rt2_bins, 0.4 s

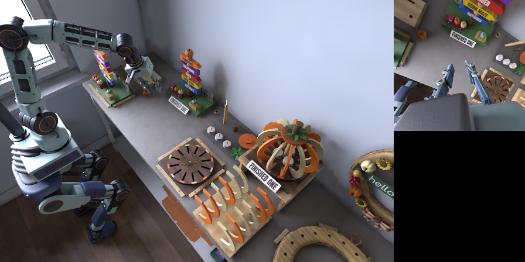R 511 -125 226, 30 1 -95, 66 -72 20, 35. Base. Camera 95 -972 1053, 39 49 -78, 77 -63 -1

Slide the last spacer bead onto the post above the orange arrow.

0 167 72 100 145 115 87 191 128 128 128
